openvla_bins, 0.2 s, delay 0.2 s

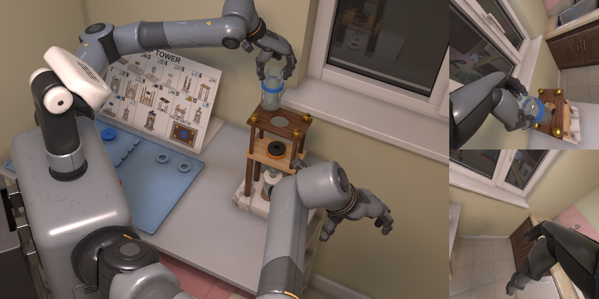R 252 154 1221, -3 69 72, 92 -27 30, 96, tips 17 -13 122, 29 106 123, 6 107 125, -18 107 121. L 129 -198 1603, -4 69 72, -97 13 -18, 44, tips 17 -16 124, 26 -76 125, 6 -77 125, -14 -42 57. Base. Camera 2315, 3 -69 -72

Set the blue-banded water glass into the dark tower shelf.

128 128 128 128 128 128 255 128 128 128 128 128 128 128 128 128 128 128 128 132 133 130 128 128 128 78 128 128 128 128 128 128 128 128 128 128 128 128 128 128 128
